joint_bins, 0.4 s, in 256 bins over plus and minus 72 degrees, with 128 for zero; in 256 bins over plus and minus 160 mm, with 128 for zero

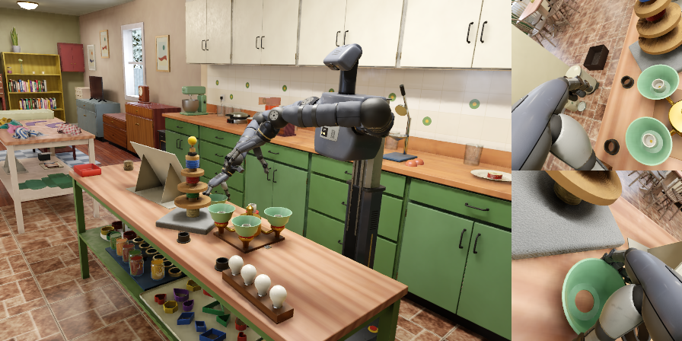R joints 57 66 -95 100 -153 36 -111, 510 -343 38, 0 0 -100, 100 2 0, 96, tips 15 -15 122, 21 112 121, 4 99 125, -13 100 121, -27 98 106. L joints 107 47 -108 104 83 -48 28, 572 142 317, 0 0 -100, -83 56 0, 96, tips 15 22 117, 21 -116 118, 4 -117 119, -12 -117 116, -28 -112 97. Torso joints 746. Base. Camera 1111 1329 663, -42 -87 -26, -90 43 3

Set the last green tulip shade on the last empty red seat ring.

128 129 128 129 128 129 128 255 128 128 128 128 128 128 128 128 128 128 127 128 128 128 128 128 128 128 128 128 128 128 255 128 128 128 128 128 128 128 128 128 128 128 128 128 128 128 128 128 128 128
